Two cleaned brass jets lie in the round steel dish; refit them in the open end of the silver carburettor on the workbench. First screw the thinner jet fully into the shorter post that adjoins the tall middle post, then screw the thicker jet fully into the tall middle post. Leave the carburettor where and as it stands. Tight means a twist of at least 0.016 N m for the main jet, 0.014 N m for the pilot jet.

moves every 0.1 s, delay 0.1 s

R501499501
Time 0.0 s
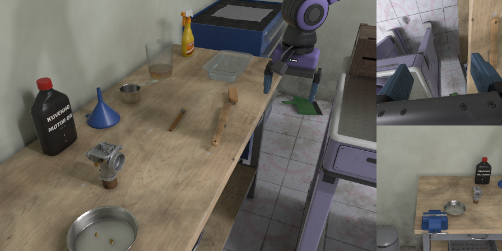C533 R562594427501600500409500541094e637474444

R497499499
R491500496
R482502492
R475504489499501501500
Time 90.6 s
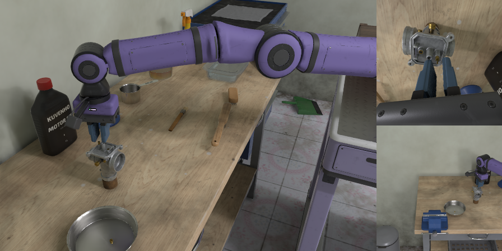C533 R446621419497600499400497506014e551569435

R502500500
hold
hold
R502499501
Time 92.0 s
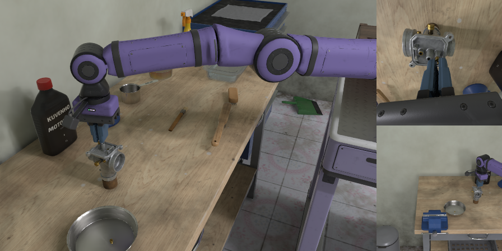C533 R446621419498600499402499521004e551571435

R506499498500535498500
R506499498500538499500
R506499497500539500500
R506499496500539500500
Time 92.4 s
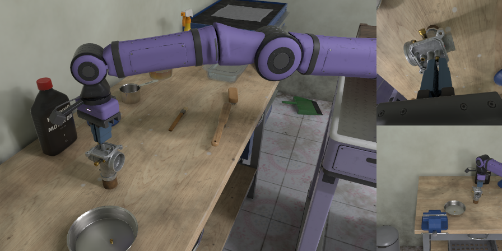C533 R448621418500600500432500573004e552566434

R504499496500536500500
R504499496500533499500
R503499497500529499500
R503499498499524500500
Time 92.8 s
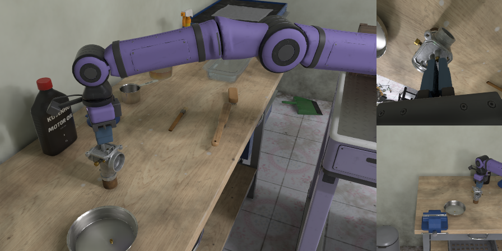C533 R449621416500600500475500597004e552564432

R502499498499521500500
R502499498500519500500
R502499498500516500500
R502499498500514500500
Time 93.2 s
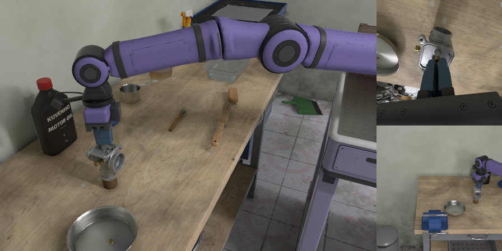C533 R450621415500600500504500600004e553563431

R501499499500508500500
hold
hold
R502499500500504500500
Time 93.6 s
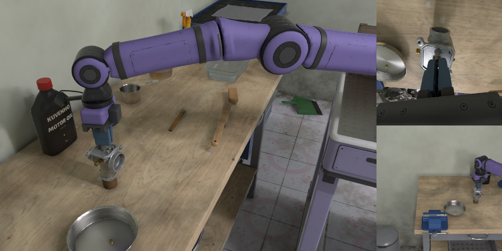C533 R449621415500600500511500599004e553564431

R502499500500508500500
R501499499499511500500
R501499499499512500500
R501499499500512500500
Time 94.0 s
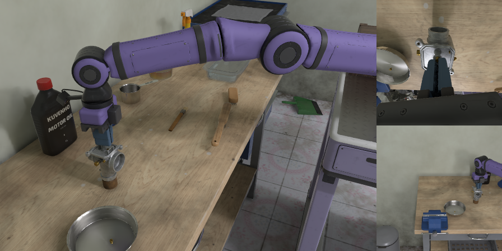C533 R449621415500600500524500597003e553564431

R501499499500511500500
R501499500500507500500
hold
hold
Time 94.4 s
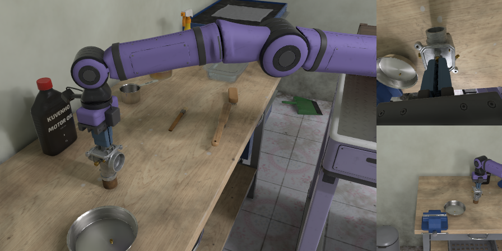C533 R449621414500600500537500593003e553565430

R502499500500503500500
R502499500500508500500
R501499499499512500500
R501499499499514500500
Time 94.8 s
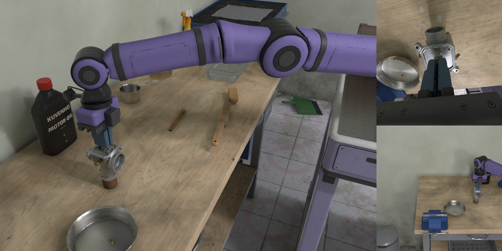C533 R449621414500600500547500588004e553566430

R501499499500514500500
R501499499500511500500
R501499500500506500500
hold
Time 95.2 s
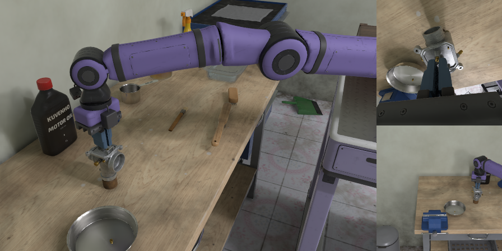C533 R449621413500600500560500580004e552567430

hold
hold
R501498500500500500510
R501497500
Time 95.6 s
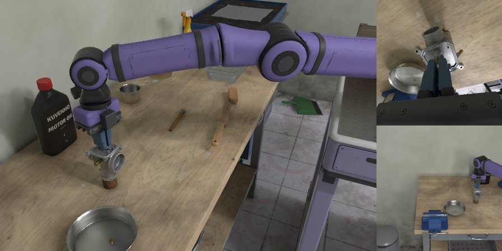C533 R449621413500600500561500580005e552568430

R502496501
hold
hold
hold
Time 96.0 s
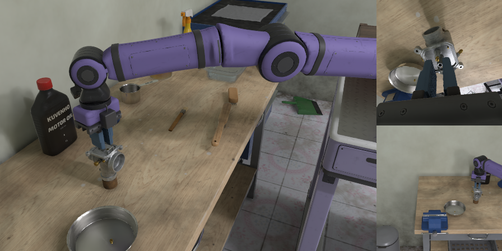C533 R449621413500600500561500580014e552568430

R502492499500497500503
R504487496500492500500
R507487487500488500500
R510490477500484500500
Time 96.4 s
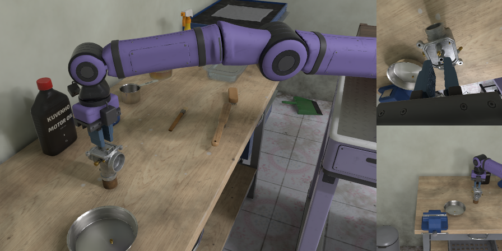C533 R450617409500600500549500587017e553565428

R513494467500479500500
R514496461500476500500
R514501458500476500500
R513506460500476501500
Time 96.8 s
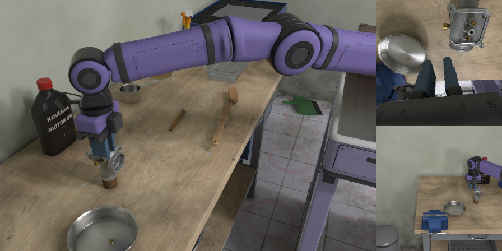C533 R455617394500600500520500598017e556560420

R513513462499475500500
R512519464500475500500
R511525466500476500500
R510525466500476500500
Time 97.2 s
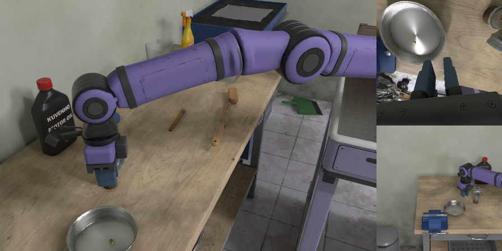C533 R460626376500600500478500598017e558563412

R508527471500479501500
R507528475500482501500
R505526485499487500500
R503523492499490500500
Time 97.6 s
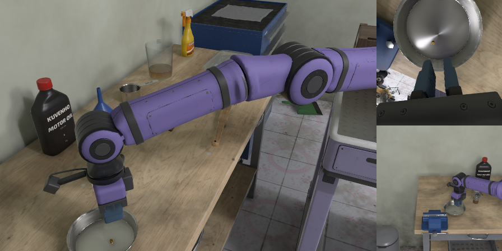C533 R462638367500600500457500590017e558573407

R502516498
R501509499
R501504500500500500500
hold
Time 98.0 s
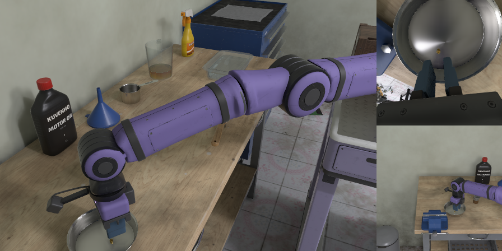C533 R462643366500600500452500588017e558578406

hold
hold
R502505501500500500497
R502511501
R501513501500499500500
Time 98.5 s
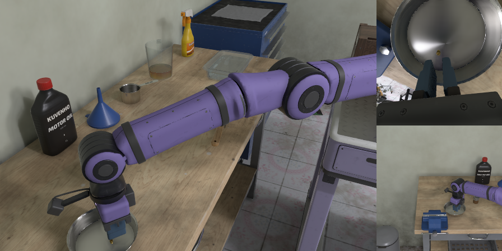C533 R462646366500600500452500588014e558580406

R501510501
R502507501
R502504501
hold
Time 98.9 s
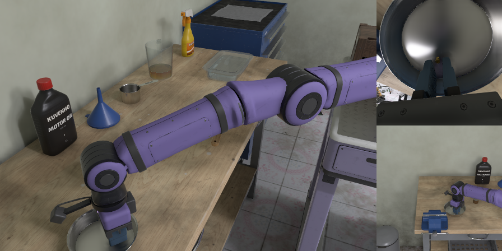C533 R462650367500600500452500587014e557582406

hold
hold
hold
R501498501500500501493
hold
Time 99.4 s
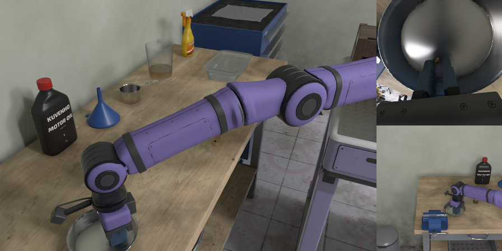C533 R462650367500600500452500587010e557582406

R502498500500500500497
hold
R502498501
R501491501500500500507
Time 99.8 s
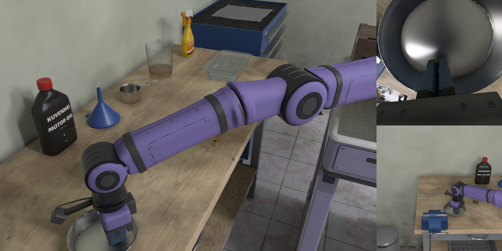C533 R462650367500600500452500587005e558582406

R501484501
R501476503
R501469506500499500500
R499461513500496500500
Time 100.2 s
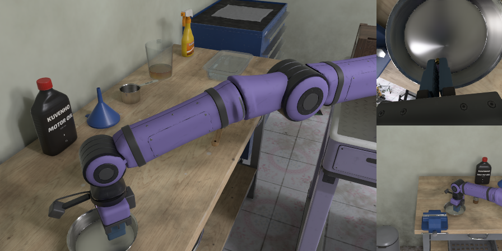C533 R462641368500600500451500587006e558575407

R498457519500491501500
R496457526500485501500
R495459531500480500500
R494464534500476500500
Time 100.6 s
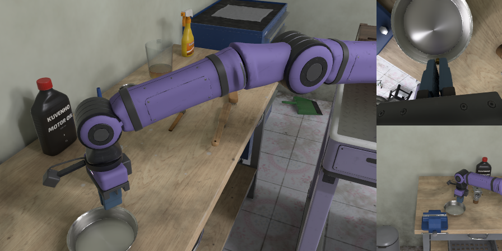C533 R460626376499600500437500578006e558562413

R492466538501472500500
R491473542501470500500
R490482545500470500500
R490489546500470501500
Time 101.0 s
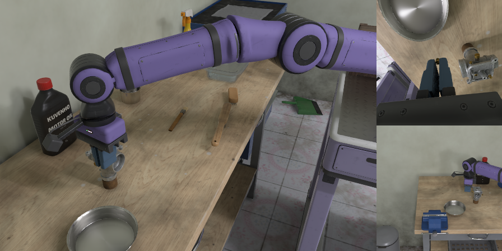C533 R456614393500600500411500545006e556558423

R490494542500471501500
R492496535500474500500
R494498529500477500500
R496498519500483500500
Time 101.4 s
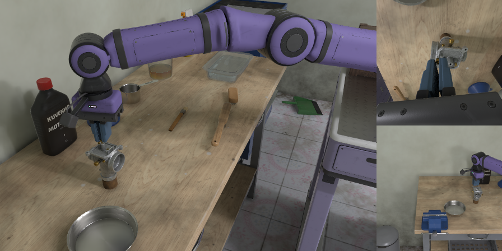C533 R451611410500600500400500505006e553561432

R498498512501489501500
R500499507501494501500
R502498503500498500500
hold
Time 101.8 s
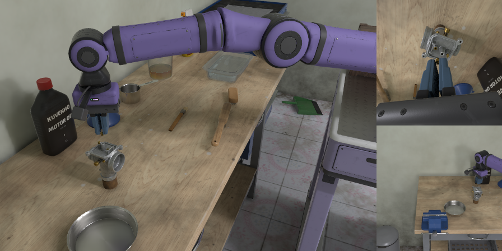C533 R450611415500600500400500491006e553562433

hold
hold
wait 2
R502498499
hold
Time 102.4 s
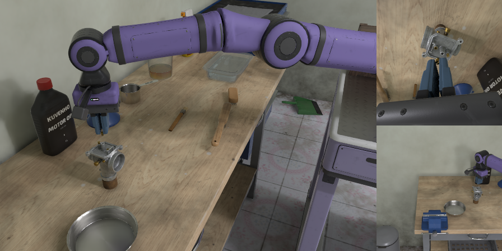C533 R450611414500600500400500491006e553562433

hold
hold
R500502503
R499506505
R499508507
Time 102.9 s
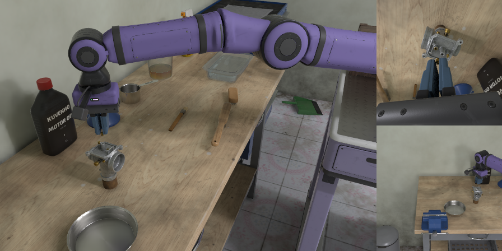C533 R449613415500600500400500491006e552565433

R499506506
R499507505
R500507503
R501505503
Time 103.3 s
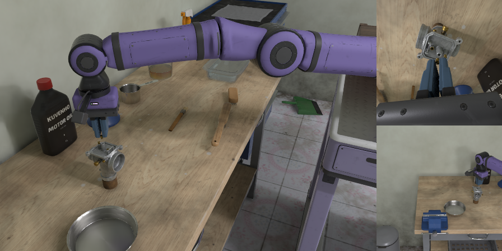C533 R448616417500600500400500491006e551569434

R501504502
R502504501
R502503500
hold
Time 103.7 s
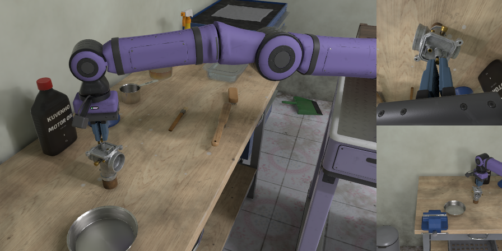C533 R448619417500600500400500491006e551569434

R502500501
R502499501
hold
hold
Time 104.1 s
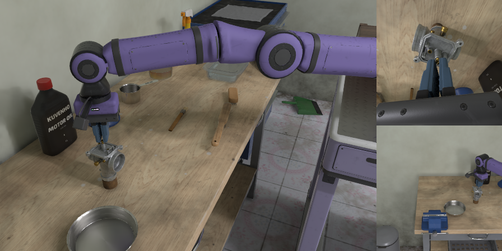C533 R448619417500600500400500491006e551569434

hold
hold
R502498502
hold
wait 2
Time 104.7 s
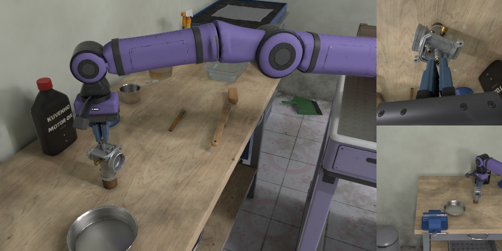C533 R448619418500600500400500491006e551568435

R502498501500505500500
R503499501500512500500
R504499500500519500500
R504499500500526500500
